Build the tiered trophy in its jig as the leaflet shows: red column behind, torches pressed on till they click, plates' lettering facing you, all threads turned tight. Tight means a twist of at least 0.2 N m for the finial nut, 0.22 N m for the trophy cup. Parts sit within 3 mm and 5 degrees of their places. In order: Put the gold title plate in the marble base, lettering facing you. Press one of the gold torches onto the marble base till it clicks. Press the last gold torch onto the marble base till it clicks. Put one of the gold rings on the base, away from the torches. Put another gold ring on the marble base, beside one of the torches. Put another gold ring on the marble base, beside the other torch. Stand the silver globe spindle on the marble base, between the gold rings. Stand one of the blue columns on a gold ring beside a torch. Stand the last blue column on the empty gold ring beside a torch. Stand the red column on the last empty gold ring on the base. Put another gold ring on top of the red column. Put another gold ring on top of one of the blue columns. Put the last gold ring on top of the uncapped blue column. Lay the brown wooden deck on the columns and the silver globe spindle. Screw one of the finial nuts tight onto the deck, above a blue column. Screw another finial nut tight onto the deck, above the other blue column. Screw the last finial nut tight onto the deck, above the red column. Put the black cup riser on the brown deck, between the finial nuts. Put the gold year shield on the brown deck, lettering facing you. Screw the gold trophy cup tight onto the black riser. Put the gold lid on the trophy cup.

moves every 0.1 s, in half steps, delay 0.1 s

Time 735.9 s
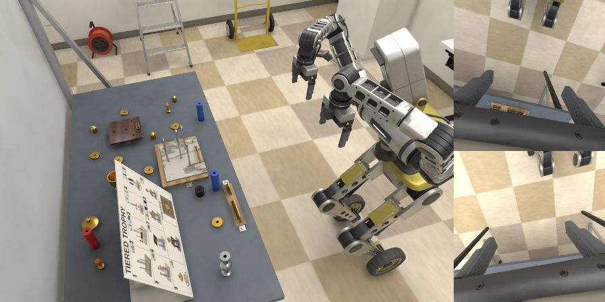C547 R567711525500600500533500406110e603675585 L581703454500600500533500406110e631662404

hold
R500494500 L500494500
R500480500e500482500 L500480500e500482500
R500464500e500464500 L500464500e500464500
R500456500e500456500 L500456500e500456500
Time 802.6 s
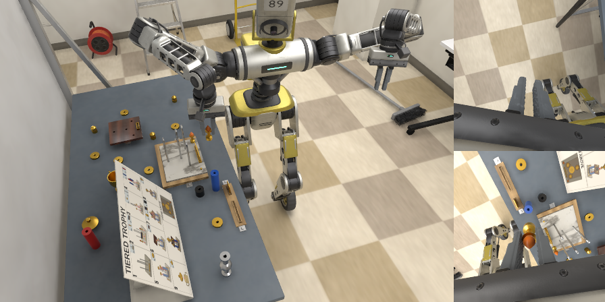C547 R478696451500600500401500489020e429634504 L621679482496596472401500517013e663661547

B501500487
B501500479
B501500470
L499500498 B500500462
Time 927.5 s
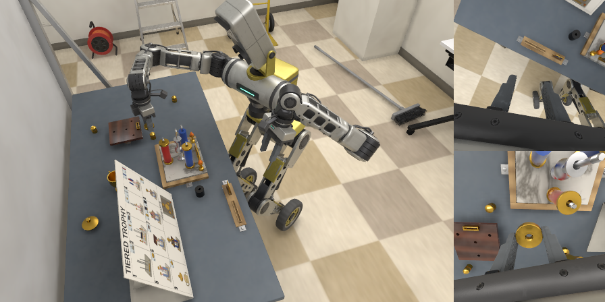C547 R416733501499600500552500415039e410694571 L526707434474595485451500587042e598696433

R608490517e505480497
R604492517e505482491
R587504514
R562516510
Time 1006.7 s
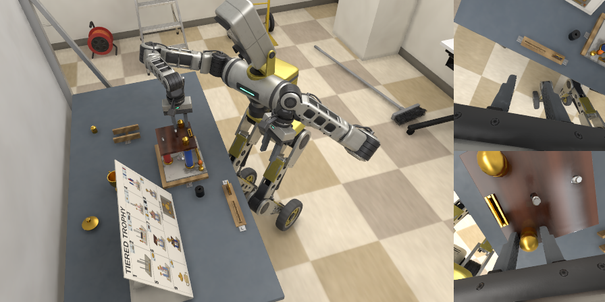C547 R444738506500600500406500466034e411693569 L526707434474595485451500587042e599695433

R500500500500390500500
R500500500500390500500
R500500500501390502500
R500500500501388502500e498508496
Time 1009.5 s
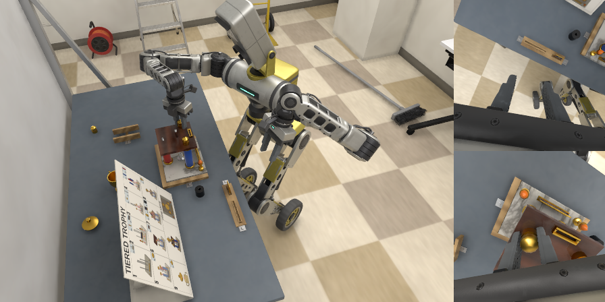C547 R445738506500600500579500438025e410700567 L526707434474595485451500587042e598696433

R497500499500612500500e501486506
R497500499500612500500
R497500499498610501500
R498500501498610501500e502486508
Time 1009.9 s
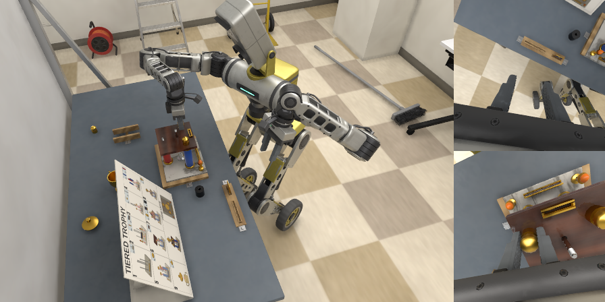C547 R445738506500600500496500400025e410697567 L526707434474595485451500587042e599695433

R496502502498612501500
R496502502498612501500
R496502502500610500500e503484507
R496502502500610500500
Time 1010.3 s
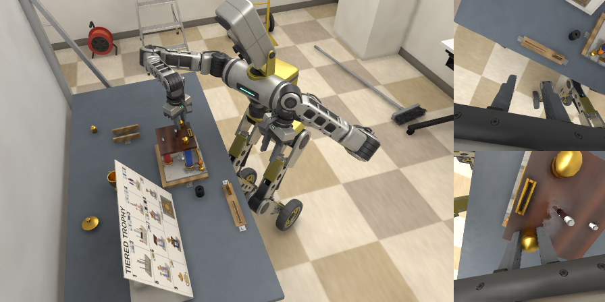C547 R445738505500600500430500428025e411695568 L526707434474595485451500587042e599695433

R496502502500610500500
R498502501500610500500
R499502503500612500500
R499502503500612500500e503482507
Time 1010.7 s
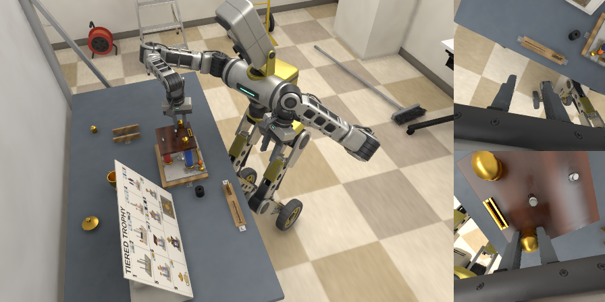C547 R444738505500600500400500504024e411692569 L526707434474595485451500587042e598696433

R499502503500610500500
R499502503500610500500
R499502503500610500500
R499502503500610500500e507482505
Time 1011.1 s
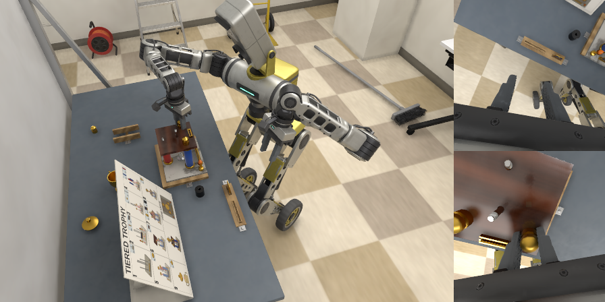C547 R444738505500600500444500583024e412688570 L526707434474595485451500587042e599695433

R499502503500610500500
R501502502500610500500
R500502500500610500500
R500502500500608500500
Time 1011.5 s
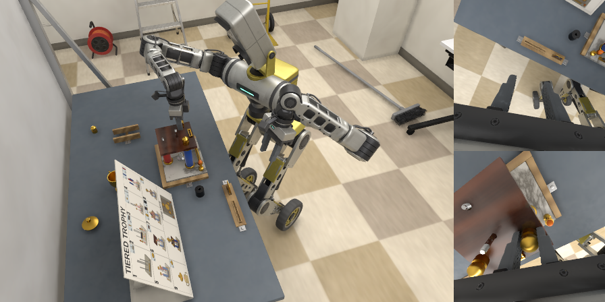C547 R444738506500600500524500597024e414684571 L526707434474595485451500587042e598696433

R500502500500602500500e507478505
R500502500500568500500
R500502500500528500500
hold
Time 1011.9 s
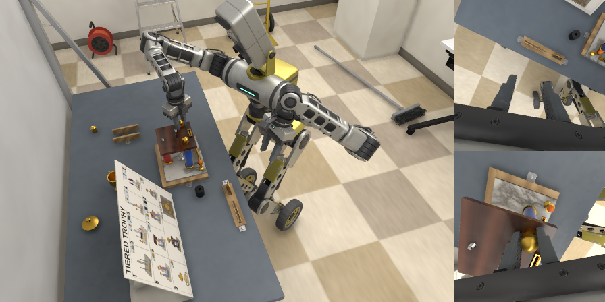C547 R444738506500600500568500573024e415681571 L526707434474595485451500587042e599695433

hold
R500502500500498500510
hold
R500500500500496500500
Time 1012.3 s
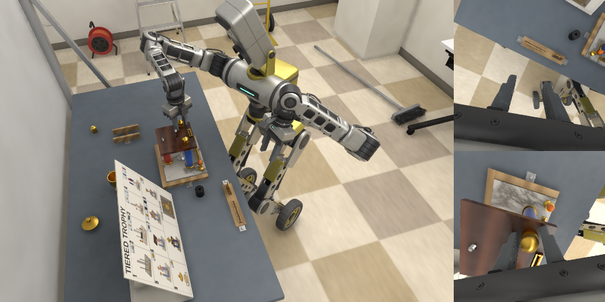C547 R444739506500600500569500573034e415681571 L526707434474595485451500587042e599695433

R500498500500464500500
R500500500500424500500
R500500500500400500500
R500500500500392500500
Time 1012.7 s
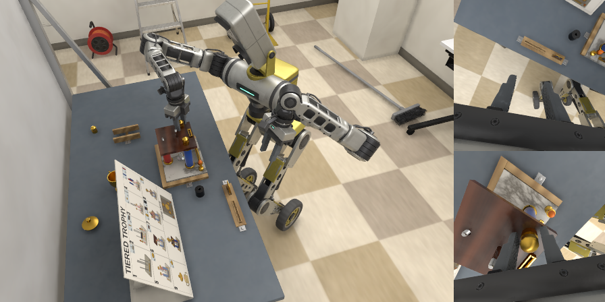C547 R444739506500600500527500596034e414684571 L526707434474595485451500587042e599695433

R500500500500390500500
R498500501500390500500e496512500
R500500500500390500500
R500500500500390500500
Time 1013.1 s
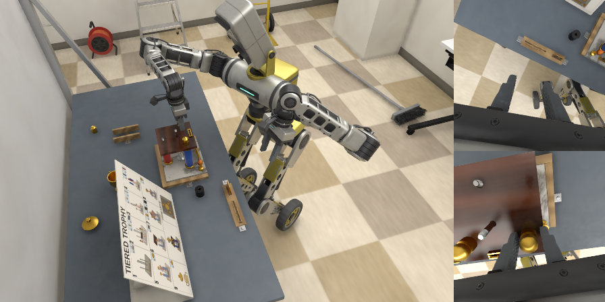C547 R444738506500600500447500585034e412687570 L526707434474595485451500587042e599695433

R500500500500390500500
R500500500500390500500e496512497
R500500500500390500500
R500500500500390500500
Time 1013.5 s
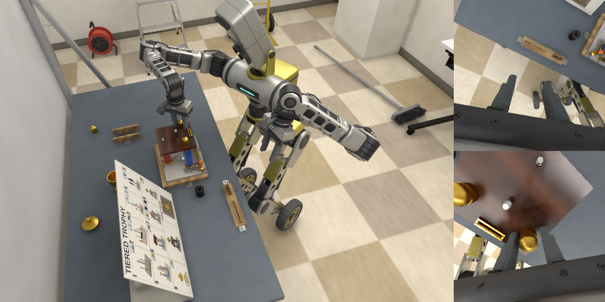C547 R444738506500600500404500527034e412690570 L526707434474595485451500587042e599695433

R500502500500390500500
R500502500500388500500e498510496
R500500500500388500500
R500498500500390500500
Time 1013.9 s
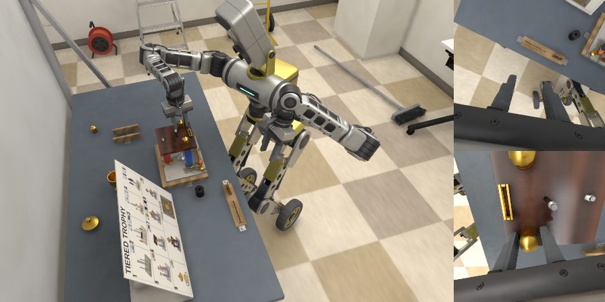C547 R444739506500600500422500438034e411694569 L526707434474595485451500587042e599695433

R500500500500390500500
R500502500500390500500e498512496
R500500500500390500500
R500500500500390500500
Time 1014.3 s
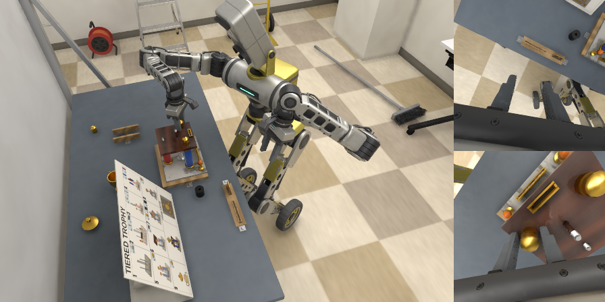C547 R444738506500600500493500400034e410697568 L526707434474595485451500587042e599695433

R500500500501390502500
R500500500501390502500e500504496
R500500500500390500500
R500500500500390500500
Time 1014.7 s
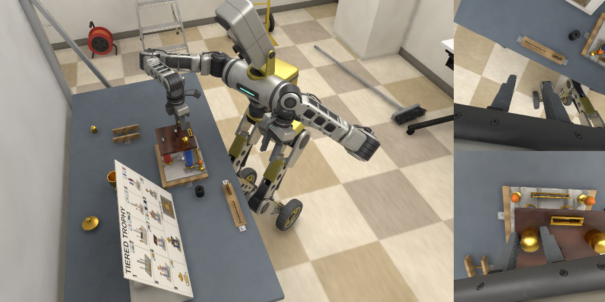C547 R444739506499600500561500421034e410698567 L526707434474595485451500587042e599695433

R500500500500390500500
R502500499502390499500
R500500500503392501500e499508494
R500500500501398502500
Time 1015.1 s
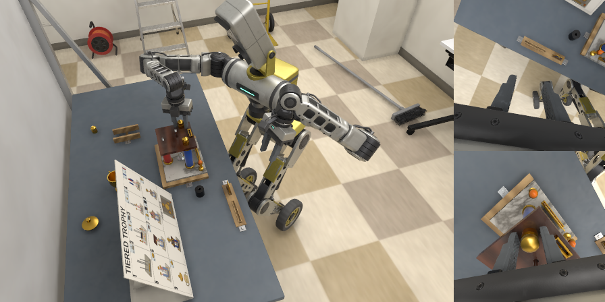C547 R444738506500600500600500492034e410702566 L526707434474595485451500587042e599695433

R500500500500432500500
R500502500500472500500
hold
R500500500500500500465
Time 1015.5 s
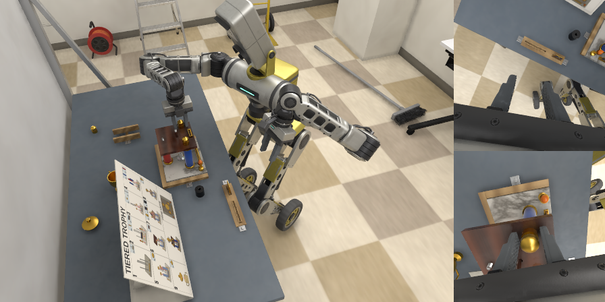C547 R444739506500600500594500533034e409703566 L526707434474595485451500587042e599695433

hold
hold
hold
R500500500500504500500
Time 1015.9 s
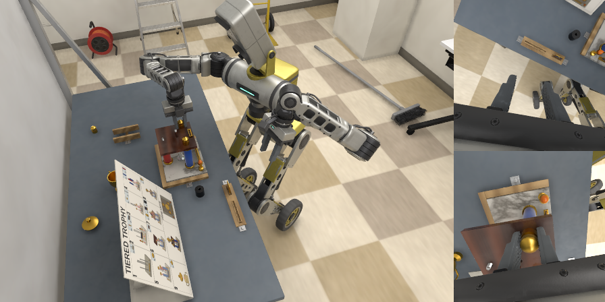C547 R444739506500600500594500533025e409703566 L526707434474595485451500587042e599695433

R500500500500536500500
R499500498500576500500
R499500498500600500500e501484506
R497500499498608501500
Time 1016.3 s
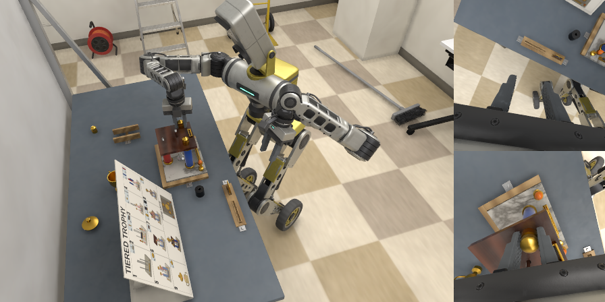C547 R444739506500600500600500496025e410703566 L526707434474595485451500587042e599695433

R497500499498610501500
R497500499498612501500
R497500499498612501500
R497500499498610501500e502482508
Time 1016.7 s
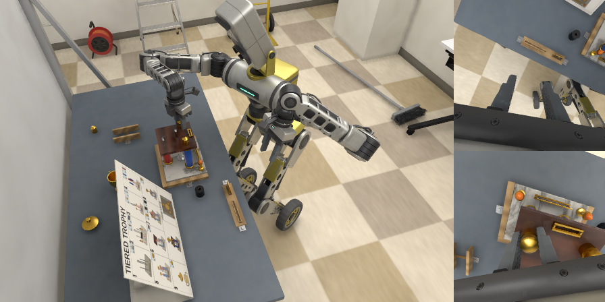C547 R445739506500600500556500417025e410699567 L526707434474595485451500587042e599696433

R497500499498610501500
R497500499498612501500
R498500501498612501500
R496500502498612501500
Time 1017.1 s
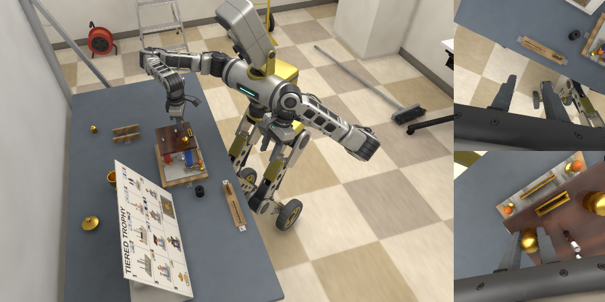C547 R445739505500600500486500401025e410697568 L526707434474595485451500587042e599695433

R496500502498610501500e503484507
R496500502498610501500
R496500502498612501500
R496500502500612500500e503482507
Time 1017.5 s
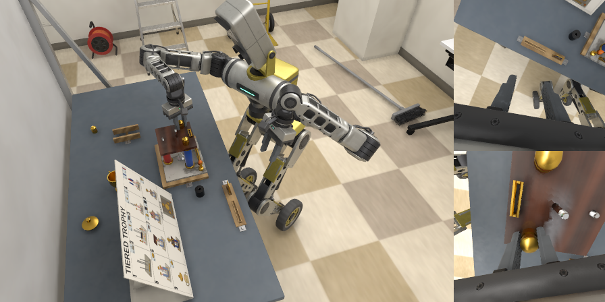C547 R444739505500600500412500453025e411694569 L526707434474595485451500587042e599695433

R498500501500610500500
R499500503500610500500
R499500503500610500500
R499500503500610500500
